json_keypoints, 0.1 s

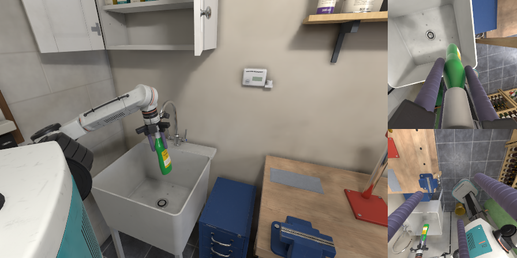R 614 -239 889, 0 0 -100, 0 -100 0, 116. L 360 538 553, 14 -2 -99, 70 -71 11, 49. Camera 225 -210 1004, 34 83 -44, 92 -39 -2
{"right": {"points": [614.0, -239.3, 1008.6, 613.9, -171.5, 888.5, 613.8, -307.5, 888.7]}, "left": {"points": [343.1, 539.8, 672.0, 384.3, 513.7, 557.2, 336.4, 562.0, 549.4]}}

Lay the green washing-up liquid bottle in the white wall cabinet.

{"right": {"points": [613.6, -239.7, 1008.7, 613.6, -171.8, 888.7, 613.5, -307.8, 888.8]}, "left": {"points": [326.6, 557.4, 721.0, 380.0, 534.9, 611.9, 337.2, 573.4, 598.9]}}
